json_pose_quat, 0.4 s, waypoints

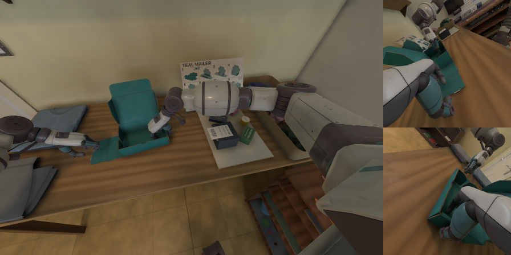R 676 -69 27, 16 -13 -98, 12 99 -11, 29, tips 21 24 153, 22 92 154, 8 54 93. L 723 294 27, -2 -10 -99, 9 99 -10, 21, tips 24 -29 133, 26 -87 135, 8 -54 93. Base. Camera 212 -34 592, 60 -27 -75, -42 -91 0
{"right": {"position": [0.676, -0.069, 0.027], "rotation": [0.082, 0.054, 0.993, -0.059], "gripper": 0.029, "thumb": [0.021, 0.024, 0.153], "index": [0.022, 0.092, 0.154], "middle": [0.008, 0.054, 0.093]}, "left": {"position": [0.723, 0.294, 0.027], "rotation": [0.005, -0.044, -0.998, 0.052], "gripper": 0.021, "thumb": [0.024, -0.029, 0.133], "index": [0.026, -0.087, 0.135], "middle": [0.008, -0.054, 0.093]}, "base": [0.000, 0.000, 0.000]}

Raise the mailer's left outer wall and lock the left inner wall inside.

{"right": {"position": [0.677, -0.069, 0.007], "rotation": [0.077, 0.054, 0.992, -0.080], "gripper": 0.038, "thumb": [0.022, 0.027, 0.153], "index": [0.019, 0.117, 0.154]}, "left": {"position": [0.725, 0.272, -0.005], "rotation": [0.009, -0.044, -0.996, 0.083], "gripper": 0.022, "thumb": [0.024, -0.028, 0.133], "index": [0.025, -0.088, 0.135], "middle": [0.009, -0.054, 0.093]}}
